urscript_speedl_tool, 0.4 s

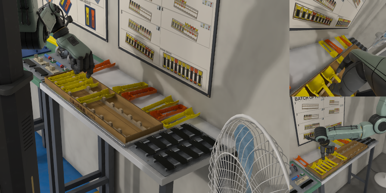R -227 800 1739, 5 99 9, 83 1 -56, 22, tips 19 28 148, 20 85 150, 8 54 83, -13 50 74. Base. Camera 870, 1 46 89, 100 -2 0

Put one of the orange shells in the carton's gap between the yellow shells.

speedl(in_tool([0.095, -0.027, 0.008, 0.11, -0.16, -1.45]), a=5)
rq_move(205)
set_thumb([0.000, 0.000, 0.000])
set_index([-0.003, 0.002, 0.000])
set_middle([0.000, -0.004, 0.009])
set_ring([0.001, -0.001, 0.004])
set_base([0.000, 0.000, 0.000])
